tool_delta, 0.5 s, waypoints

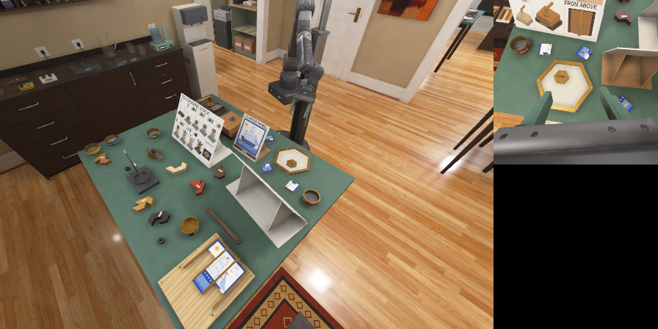R 274 644 974, -34 79 -51, -83 0 55, 74. Base. Camera 1728, -1 73 68, 100 1 0

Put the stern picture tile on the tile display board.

R500500500 B481635458
